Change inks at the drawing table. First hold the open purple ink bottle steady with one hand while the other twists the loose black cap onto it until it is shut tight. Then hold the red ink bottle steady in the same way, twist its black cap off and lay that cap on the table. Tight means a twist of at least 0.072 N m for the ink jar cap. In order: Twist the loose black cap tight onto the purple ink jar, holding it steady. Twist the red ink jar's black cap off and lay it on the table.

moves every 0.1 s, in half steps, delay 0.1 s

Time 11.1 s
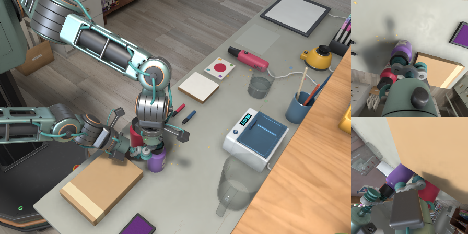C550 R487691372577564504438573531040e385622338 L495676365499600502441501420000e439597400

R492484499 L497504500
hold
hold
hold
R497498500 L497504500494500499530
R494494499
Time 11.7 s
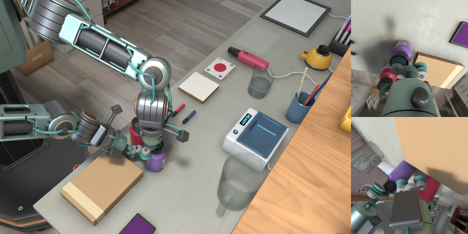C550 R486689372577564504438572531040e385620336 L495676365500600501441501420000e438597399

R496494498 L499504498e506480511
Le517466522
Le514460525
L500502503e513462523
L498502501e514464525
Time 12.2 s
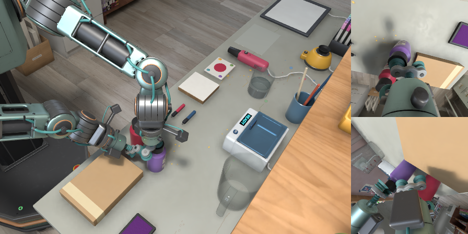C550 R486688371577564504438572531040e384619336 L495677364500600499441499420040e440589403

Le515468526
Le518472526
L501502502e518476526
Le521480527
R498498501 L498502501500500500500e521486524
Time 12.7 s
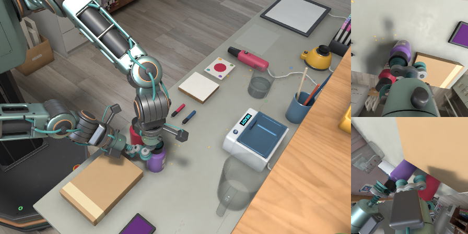C550 R485688371577564504438572531040e384619336 L495677364499600499440499420040e445582411

R496492501 L498496501e512488516
R490486500 L501488502
R484480500 L500476503
R476476501 L498464507
R465474510496494501500 L491460525504492499500
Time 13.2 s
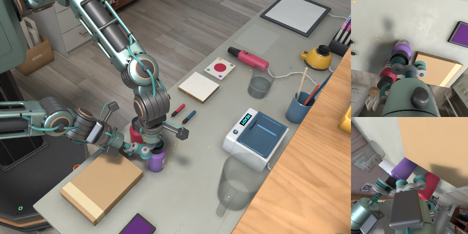C550 R483685372577564504438572531040e382616334 L495673365499600499440499420040e445577414

R457476523491488502500 L485464545510482497500
R453484531484476505500 L478474566515468493500
R453492537477464506500 L475482578521456491500
R458500538473458508500 L473488585524450491500
R466506537473460508500 L473494585525452490500
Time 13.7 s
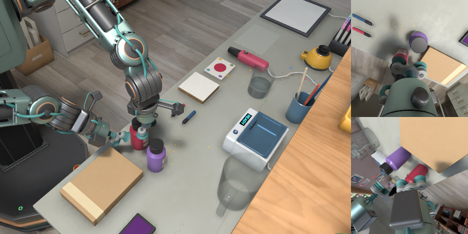C550 R471681379573567510432573506040e379606332 L490665381503599512464513407040e436566417

R480514536481470505500 L479498570522460493500
R492522532490484503500 L484502551515472496500
R505524519497494502500 L489508534509484498500
R513520510 L493512523
R510510503 L496508511
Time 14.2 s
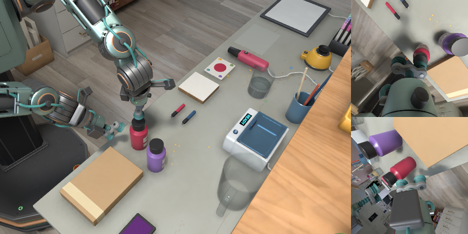C550 R468685387568572515430570484040e383606336 L485666396502596527491527404040e432564417

R503502500500500500500
hold
hold
R504504502 L500510500
R510508503 L499520498
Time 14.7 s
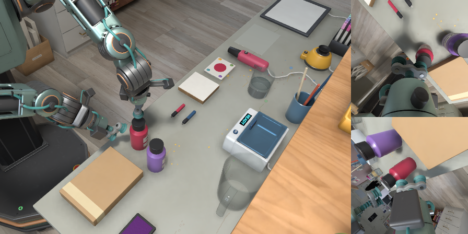C550 R469686387568572515430570484040e383606337 L485667396502596527491527404040e432564416

R512512503 L500522497e512510499
R512512503 L502518499
R510510503 L500514500
R507508502 L498510501
R503508500 L498508501
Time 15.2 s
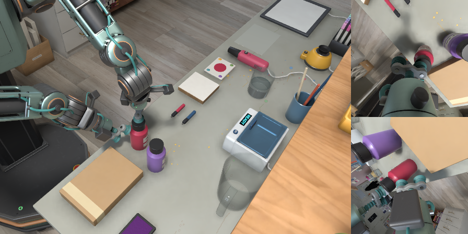C550 R472689388568572515430570484040e385609339 L485672396502596527491527404040e434566416

R500508500 L500508503
R500508500 L502512506
R500508500 L502514509
R503508500 L500518510
R506510501498500501460 L500522510500500500460
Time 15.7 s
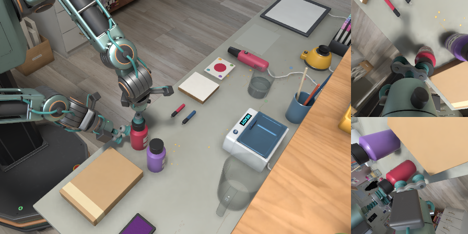C550 R473691388568572515430570484040e385611339 L485675398502596527491527404040e436568415

R508512501 L501520507
R511514501 L502518503
R512518503 L503518500502496499500
R514522502 L504522499503492500500
R514526502 L505524496508488501500
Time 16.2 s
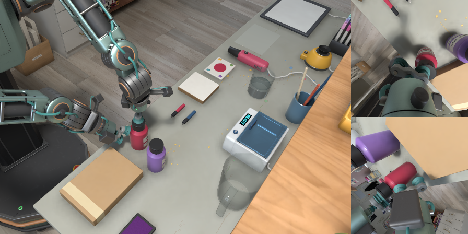C550 R474693388569571515431570484000e387613341 L485678398502597522493523403000e438568416

R516530500 L506528495510486500500
R517534499 L508530494511484501500
R517538499 L507534492514482502500
R517538499 L508536491516482500500
R517538499 L508538491515482503500
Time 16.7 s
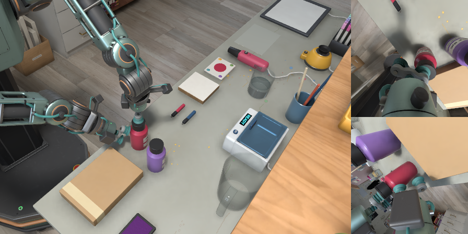C550 R475693389571569515433573485000e387615341 L484678398500598520504520402000e441569418

hold
hold
L509540493515492503500
L508544494514490502500
R519538498 L507548492515488503500
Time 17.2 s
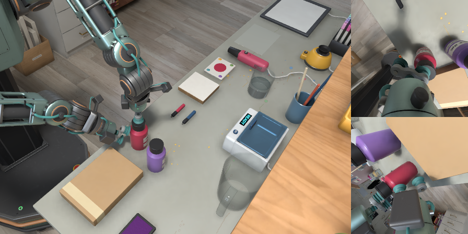C550 R475693389571569515433573485000e387615341 L484678398499598519510519402000e442569419

L504550492515486503500
L504550492517484505500
L501550492517482505500
R515512493501500502500 L517514492501500502500
hold
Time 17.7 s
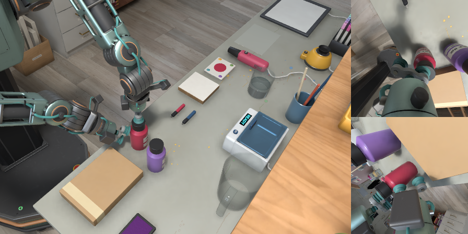C550 R475693389572567516434574485000e387615340 L483678398497599515518516403000e443567421

hold
R502514499 L503514498
R504514499499500506500
R502510499499500506540
R498504497499500506500
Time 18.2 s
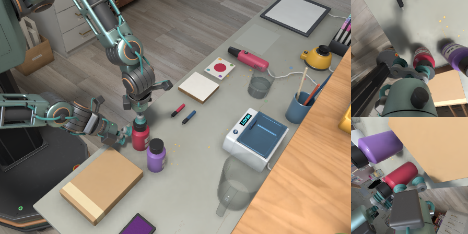C550 R476693388571568515433573485000e387614340 L485678397498599515516515402000e443567421

R492494496498500507500 L503512498
R485484494499498508500 L503508498
R485480494501498507500 L502506499
R491482495499500506500 L500502500
R493490498 L499502498
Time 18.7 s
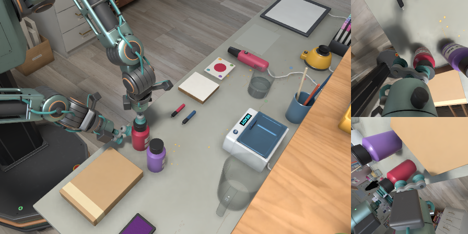C550 R473689387567572515430569484040e385609339 L485678397498599516516516403000e442566421

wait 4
L500502500
hold
R500502500
hold
hold
R504504502 L500502500507500502500
R507508502502500499500
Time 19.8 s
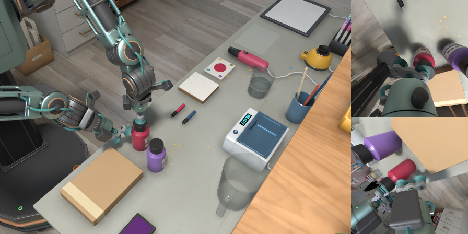C550 R472689387567573515429569484040e385608339 L485678397498599516516516403000e442566421

R507512499 L500504500
R504512499
R503514500 L500506500
R506514501500500500460 L500508500510502503500
R508514501 L502510499
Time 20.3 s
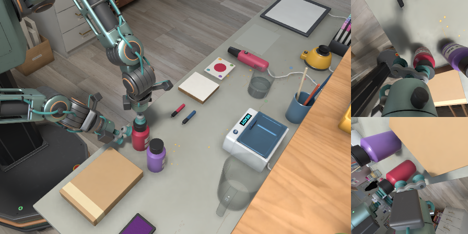C550 R474691387568572516430569484040e386611340 L485678397498599516516516403000e442567421

R513516500 L502512499510500503500
R514520502 L504518499511500504500
R517524502 L506524498512498503500
R517526502 L505530496515496503500
R521532501 L506536495517496505500
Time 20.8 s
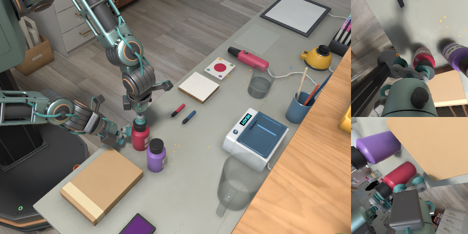C550 R475693388569571516431571485000e387614341 L485678397498599517516517403000e443568420

R526534500 L506540495517494505500
R530538499 L507544492518492506500
L505546493518490506500
R530536497 L505546493518492506500
hold
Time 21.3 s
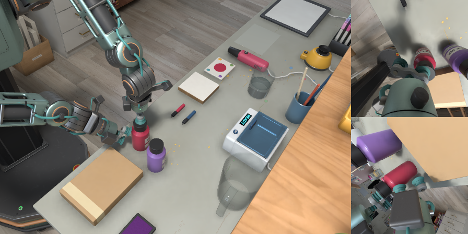C550 R476694388572568516434573485000e387616342 L484678397497598518521518404000e444569420

L507546492
R529536498
hold
L507548492516494508500
R533540497 L504558492519474508500
R535542496 L503566490520458510500
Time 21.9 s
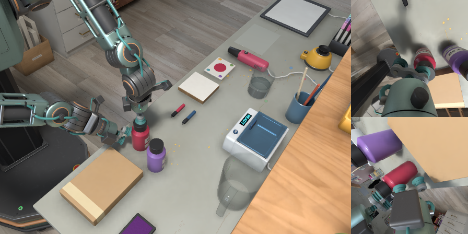C550 R476694388572567516434574485000e387616341 L484678397496598518525519405000e445570421

R516514495500500503500 L519516492501502502500
hold
R513516495501500507500
hold
hold
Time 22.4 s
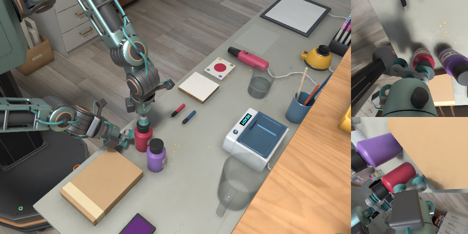C550 R477695387573567516435574485000e387616340 L486678396496599515528515405000e445568422

L501516502
R506502501500500503540
R498498501498500504500 L501512502
R494492502499500506500 L501508502
R487486503499500506500 L500502503
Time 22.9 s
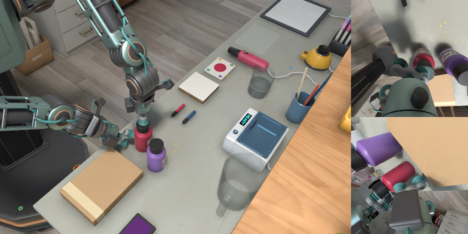C550 R476694387571568516433573485040e387614341 L486678396496599515528516405000e445568422

R484478502498498507500 L495498504
R481476502498498507500 L491498507
R483478501499500506500 L485498510
R488484501 L485500510
R494492499 L491502507
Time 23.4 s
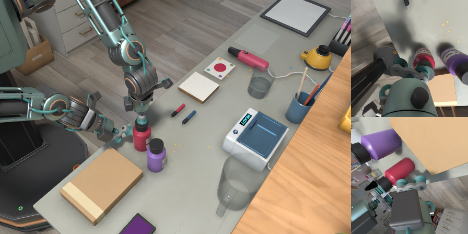C550 R472689388568572516430569484040e385608339 L484677397496599515528516405000e443566423

R500496497 L495502504
hold
hold
hold
R498494497 L498502501508502504500
R495492494
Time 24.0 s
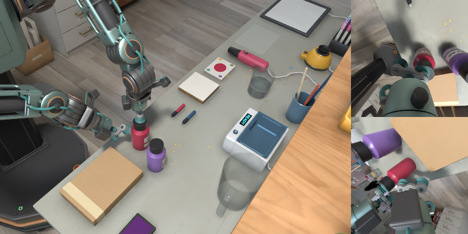C550 R472688388567572516430569484040e385607339 L484678398496599515528516405000e443566423

R499496496
R504504502 L500504500
R508510504 L501504502508500504500
R511514501
R511514501
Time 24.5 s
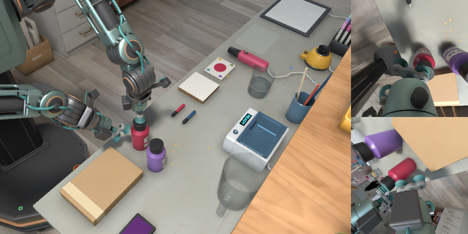C550 R472688387568572515430569484040e385608340 L484678398495599515527516405000e443566423

R507514502 L498506501
R506514501
R506514501500500500460 L500508503510500503500
R508516501 L501510502511500504500
R512518503 L502514503
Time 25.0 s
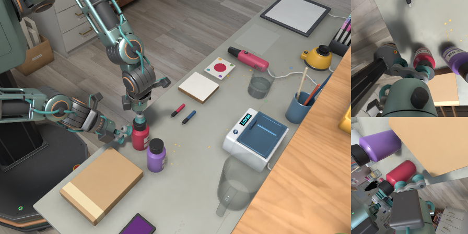C550 R474692388568572516430570484040e387611341 L484678398495599516527516405000e443566422

R512520503498500501500 L502518503511498504500
R512522503 L504524505512498506500
R515526503 L505530503515496506500
R519530505 L504536502515496506500
R522534506 L504540502515494506500
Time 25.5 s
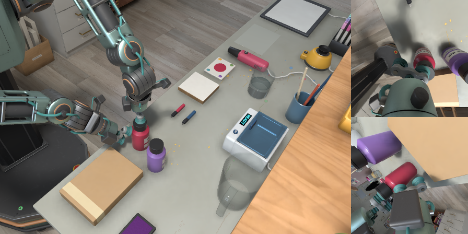C550 R476693388569570515431571485000e388614342 L484678397495598518529518406000e444568421

R525536506 L503544500516492508500
R525536506 L503546500516492508500
R525536506 L500548500517490509500
L500548500517486509500
R525536506 L499548498516482510500
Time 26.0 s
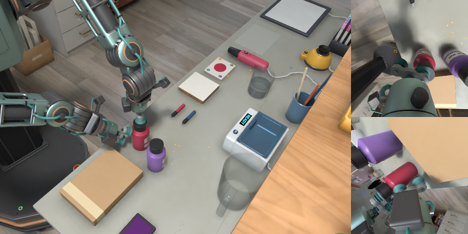C550 R476693388571568516433573485000e388615342 L483678397494598518534519408000e446569422

L497548500515478509500
L496548498516476510500
L496546498516472510500
L495546497516468510500
L495546497514468512500
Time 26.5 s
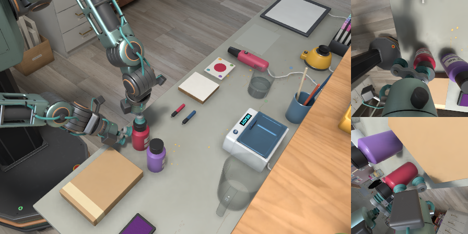C550 R476693388572568516434573485000e387615342 L481678397490598516553519417000e448568425

L496546495514472512500
L499546498513484513500
L503546500
hold
hold
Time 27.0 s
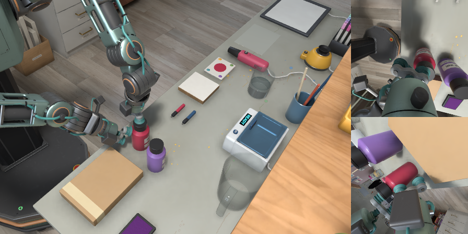C550 R476693388572568516434573485000e388615342 L480678396487598513567518428000e450568427

R522534506497500512540 L502544496513490513500
R518532504 L499542493513478513500
R515530503 L497540490510468513500
R512528503 L496538488510458513500
R511524501 L493534485510446513500e543530519
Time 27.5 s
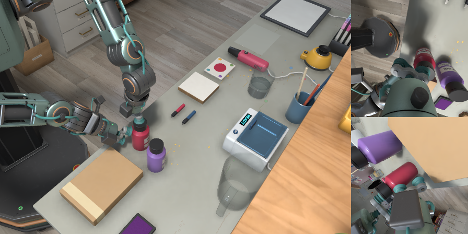C550 R476693388571569516433573486040e387615342 L478678394484598510582518446000e453568430

R508520501 L492532481507434512500e547530527
R506516501 L494530477504424512500e546530530
R503512500 L495528474504416512500e549532533
R502510499498498507500 L499526470501410512500
R502508499 L502524470501406512500
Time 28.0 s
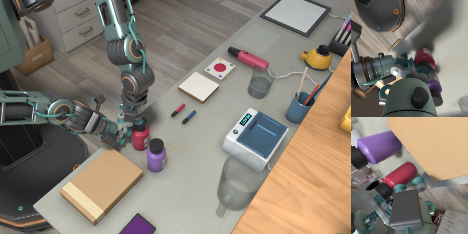C550 R476693388569571515431571484040e387613342 L477677388482598497597518514000e461570440

R502508499 L509524470499402511500
L514526469497400510500
L519526472495398509500
L523526477493400508500
L526526482492400506500
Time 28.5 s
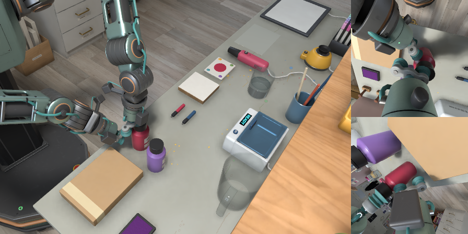C550 R475693388568571515430570484040e387612342 L480677381492598484548518586000e467574446

R503508500 L530526487491398505500
L532526493492398503500
L534526498491398502500
L534526504492398499500
L533526510492398496500
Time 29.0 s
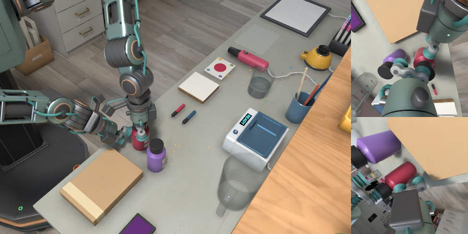C550 R475693388568571515430570484040e387612342 L489677380508598483459519589000e470578447

L530526515493396495500e518528504
L526526520495396494500
L520526525497398492500
L517526528498396491500
L509526528500396490500
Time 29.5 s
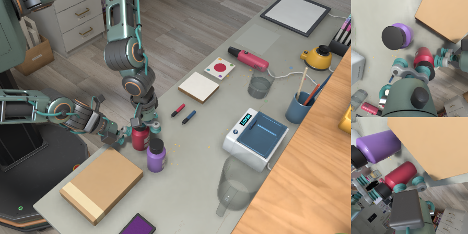C550 R475693388568571515430570484040e387612342 L495677386517598496404518520000e472582446

L503524530503396490500
R500504497 L496524531505398491500
R498500497 L492522529505400491500
R498500497 L487520525507408492500
R498498497 L485520520509420493500
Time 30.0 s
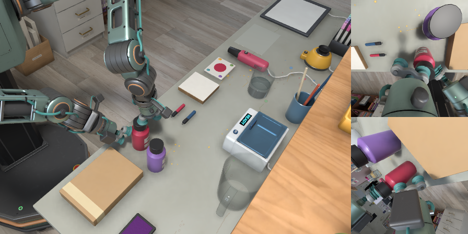C550 R475692388568572515430570484040e387611341 L493677394512599511425516436000e474585446

R495496497 L485518514509440493500
R493494498 L487516510508456494500
R492490496 L491510505508476497500
R492486496 L493504501506492498500
R493488498 L494494499
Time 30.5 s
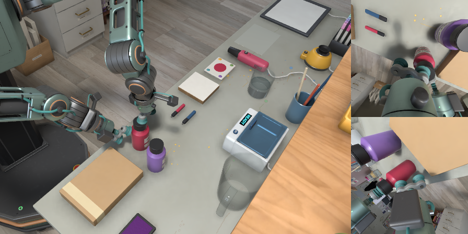C550 R473690387568572515430569484040e385608340 L491677396507599514451516414000e475587448

R495490497 L497488500
R496496498 L498488501
hold
hold
hold
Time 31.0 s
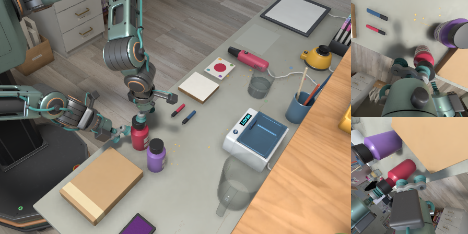C550 R472688387568572515430569484040e385607339 L491674396507599514451516414000e474585448

L500502500
hold
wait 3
R494494499 L500496500
R490488497 L500486500
R483482495 L498476501e478472482
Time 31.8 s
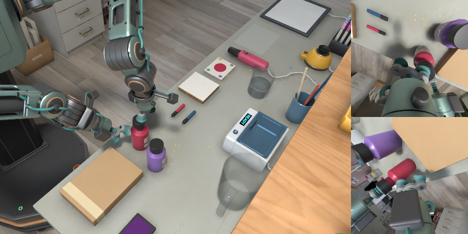C550 R471687387567572515430569484040e384606338 L491673396507599514451516414000e474585448

R479478496 L500474500
R479478496 L510476500508500494500
R482482496 L526484500511502494500
R481478495 L550504502511512494500
R474472493 L566526504509520495500
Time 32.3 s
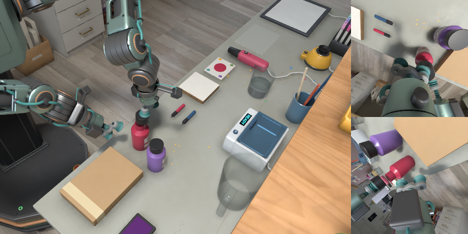C550 R465681385568572515430569484040e380601335 L496669396508598516448518416000e471581446

R467468493 L574546503506522495500
R464464493e473472478 L571564503505522493500
R463464491e471472479 L551582500505516493500e519564482
R464464490e471470482 L530592499e518568484
R464464493e469468483 L514586502500500497500e511554481
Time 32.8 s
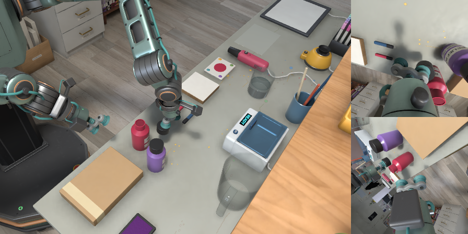C550 R456672383568572515430569484040e373592330 L512687397510598515437518425000e476596442

R464462493e469468486 L503570500
R461460492e466468486 L498552501
R463462491 L497536500
R468468492 L500524500
R473474495 L500518500508502494500
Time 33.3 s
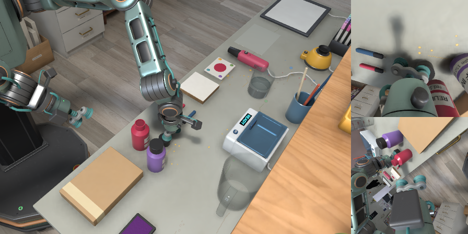C550 R446661381568572515430569484040e364584326 L512700397509599512437515424000e478604441

R482482496 L500510500509502493500
R488488497 L498508501
hold
R502500499
R503500500
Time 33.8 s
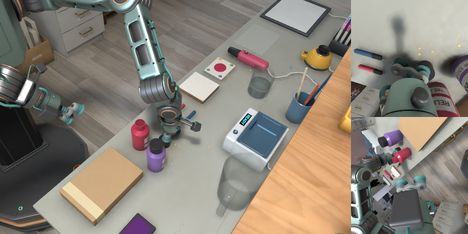C550 R443659380568572515430569484040e361582325 L512701397510599513437517424000e477604440

hold
hold
hold
R503500498
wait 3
L500508500505500496530
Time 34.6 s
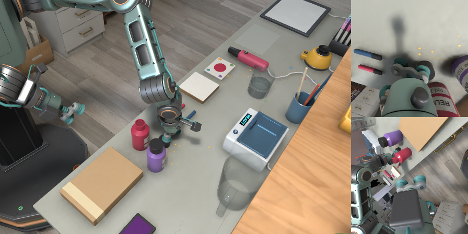C550 R443658380568572515430569484040e361581325 L512701397510599513437517424000e477604440

hold
hold
hold
R502500499
hold
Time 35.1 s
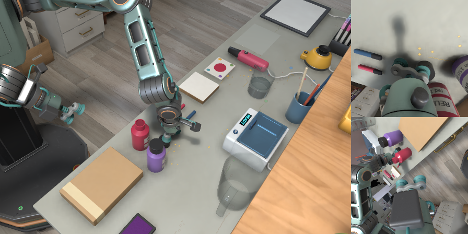C550 R443658380568572515430569484040e361581325 L512701397511598514437518424040e477604439

L500506500
L500502500
L500494500
L500486500
L501476502
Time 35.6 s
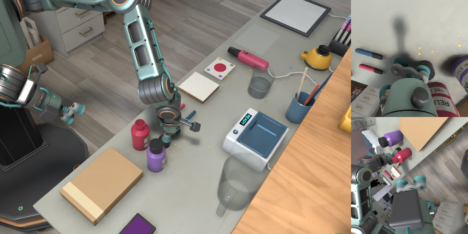C550 R443658380567572515430569484040e361581325 L512700397512598515437519425040e477603439

L501466502
L500448500
L499426498
L500408500497500502500
L500396500492500509500
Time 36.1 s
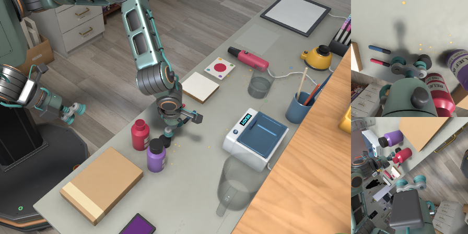C550 R443658380567572515430569484040e361581325 L512686397512598515437519425040e475593442

L500390500489500511500
L501390502487500513500
L500398500487500510500
L499414498489498509500
L500434500493498508500
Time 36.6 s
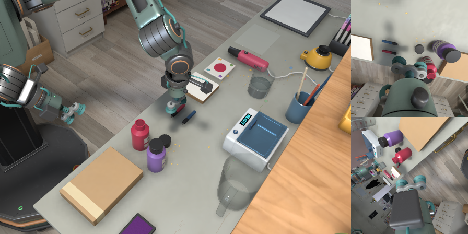C550 R443658380567572515430569484040e361581325 L512657397503600503436504423040e471579451

R500500500 L503454500497500505500e483472498
L502474499497500502500e485476497
L499488498498500501500e492490499
hold
hold
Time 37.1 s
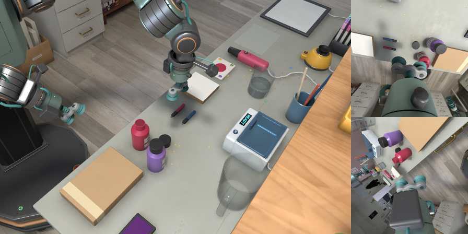C550 R443658380567572515430569484040e361581325 L512648397499600500436500423040e469575450

hold
hold
hold
hold
hold
